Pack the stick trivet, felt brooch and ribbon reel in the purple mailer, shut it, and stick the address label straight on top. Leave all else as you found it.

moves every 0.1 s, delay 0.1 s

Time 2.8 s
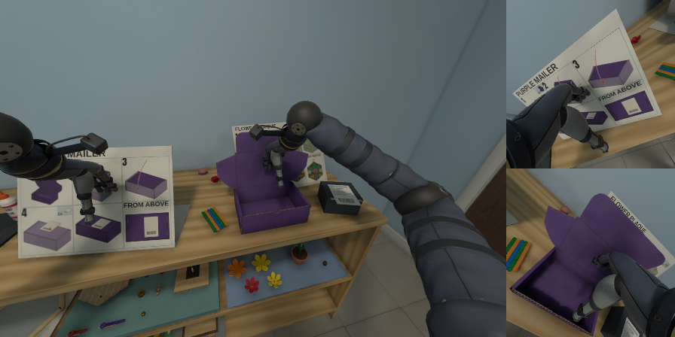C528 R516568364500600500471500596096t515488623i521606624m504606625r487607622l472604602e591559319 L409566327500600500530500404096t515512623i521394624m504394625r487393622l472396602e371555248

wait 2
Li501500500r500511501l500502501
Li502500500m501500500r500542494l502524507
Li502500500m502500500r502563467l506554496
Lr503551448l507561468
Ll504537454
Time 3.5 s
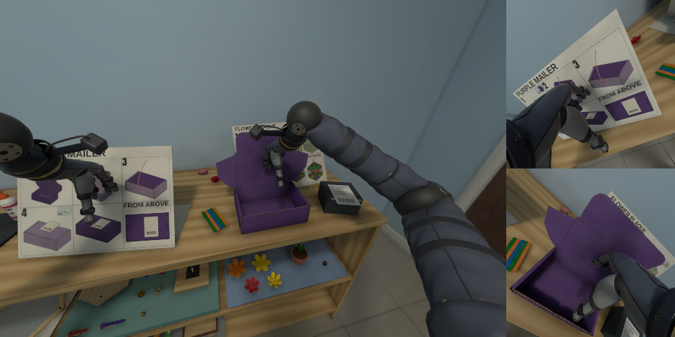C528 R516568364500600500471500596096t515488623i521606624m504606625r487607622l472604602e591559319 L409566327500600500530500404096t515512623i523395624m505394625r488437613l474423609e371555248

Ll502511463
Ll500500484
Lr500499495l501500495
Ll500500498
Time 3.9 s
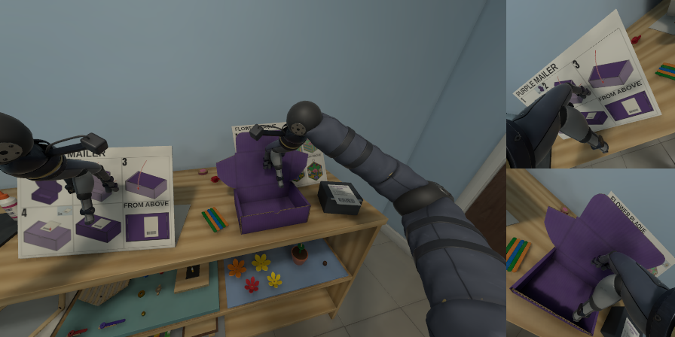C528 R516568364500600500471500596096t515488623i521606624m504606625r487607622l472604602e591559319 L409566327500600500530500404096t515512623i523394624m506394625r490461571l479461562e371555248

Ri501500500r500489501l500498501
Ri502500500m501500500r500458494l502476507
Ri502500500m502500500r502437467l506446496
Rm502500500r503449447l507439468
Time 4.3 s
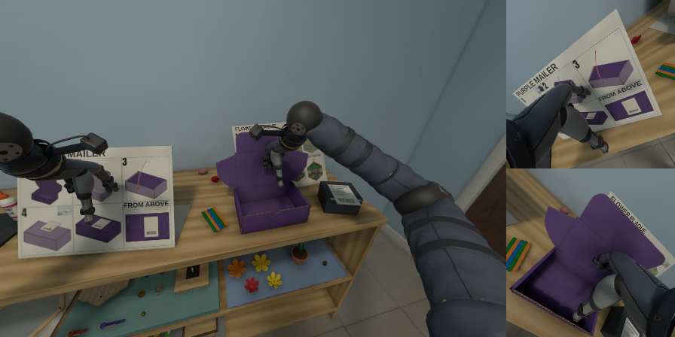C528 R516568364500600500471500596096t515488623i522605624m504606625r487590622l472598605e591559319 L409566327500600500530500404096t515512623i523394624m506394625r490460566l479461560e371555248

Rr502477457l505461455
Rl501489465
Rr500500496l500501484
Rr500500498l500501494
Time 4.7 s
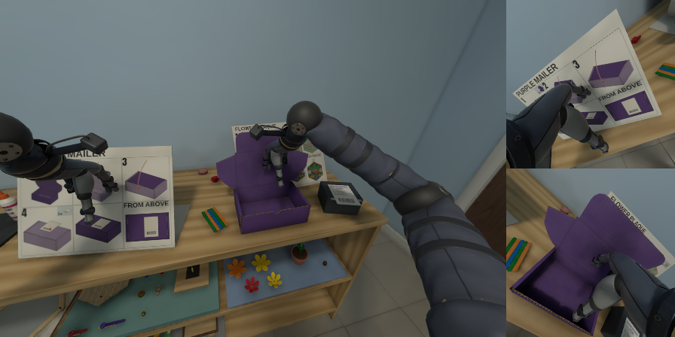C528 R516568364500600500471500596096t515488623i523606624m506606625r490540571l479538566e591559319 L409566327500600500530500404096t515512623i523394624m506394625r490460566l479461560e371555248

R500499500r500501495l501500497 L500499500
R500495500r500501496e500496500 L500495500e500496500
R500491500r500500498e500491500 L500491500e500491500
R500487499r500500499e500486500 L500487499e500486500
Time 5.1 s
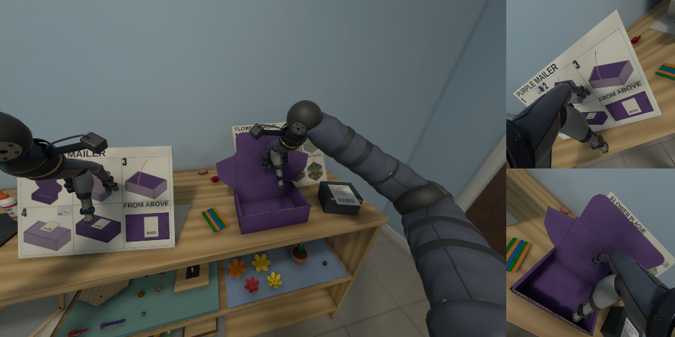C528 R516568364500600500471500596096t515488623i523606624m506606625r490540567l479539560e591559319 L409565327500600500530500404096t515512623i523394624m506394625r490460566l479461560e371555248

R500483499e500482500 L500483499e500482500
R500479500e500479500 L500479500e500478500
R500476500e500476500 L500476500e500476500
R500472500e499474501 L500472500e500474501
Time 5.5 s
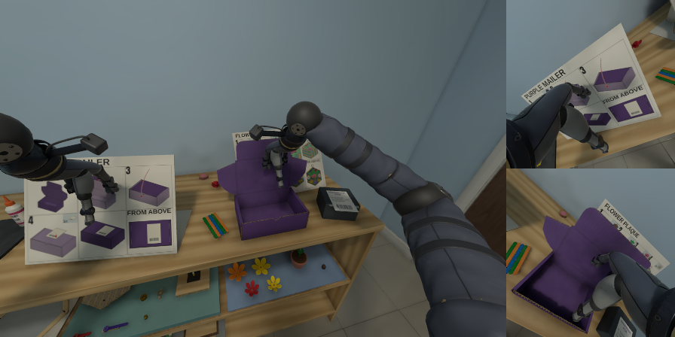C528 R516569364500600500471500596096t515488623i523606624m506606625r490540566l479539560e591559319 L409566327500600500530500404096t515512623i523394624m506394625r490460566l479461560e371556248

R500472500e499475501 L500472500e501475502
R500474500e499476500 L500474500e501477502
R500477500e500478500 L500477500e500478500
R500480500e500480500 L500480500e499479499
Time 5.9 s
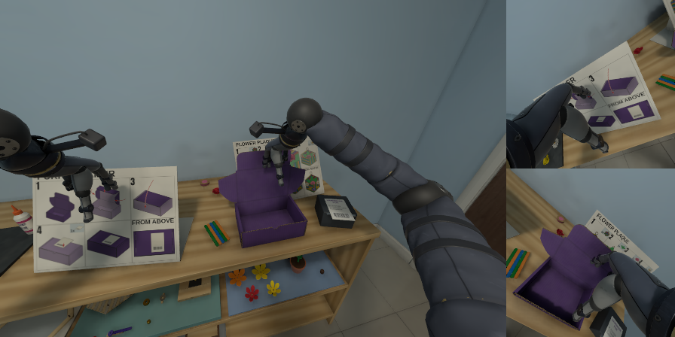C528 R516567364500600500471500596096t515488623i523606624m506606625r490540566l479539560e591558320 L409564327500600500530500404096t515512623i523394624m506394625r490460566l479461560e371555249

R500480499e500480500 L500480499e500480500
R500479499e500479500 L500479499e500479500
R500477500e500478500 L500478500e500478500
R500479500e500478500 L500479500e500478500
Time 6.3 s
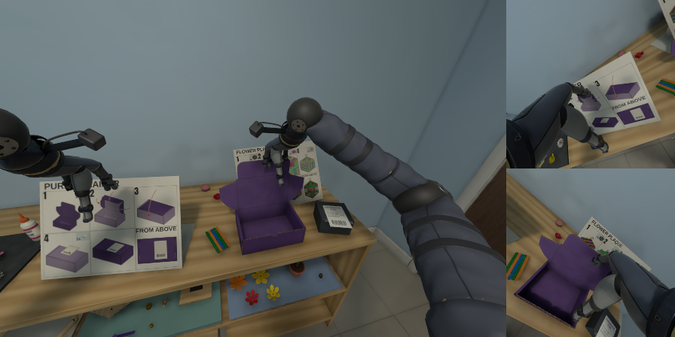C528 R516567364500600500471500596096t515488623i523606624m506606625r490540566l479539560e590558320 L409564327500600500530500404096t515512623i523394624m506394625r490460566l479461560e371555249

R500479500e501478500 L500479500e500478500
R501478500e501478500 L500478500e500478500
R501477500e500477500 L500477500e500477500
R500477499e500477500 L501477499e500477500
